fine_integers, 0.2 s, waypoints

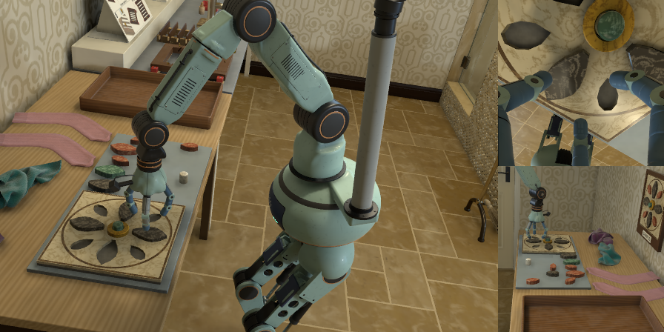R 442 113 78, 1 2 -100, -15 -99 -2, 70, tips 0 -43 147, 37 21 146, -37 21 146. Base. Camera 503 1180 921, -24 -81 -53, -97 21 12
44228,11264,7807,-31116,2383,-55,6968,0,-4314,14697,3721,2125,14627,-3706,2085,14644,0,0,0

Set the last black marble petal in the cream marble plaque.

45320,9364,8407,-31172,-1426,-15,6981,0,-4287,14694,3697,2078,14643,-3810,2148,14653,-5,4,0
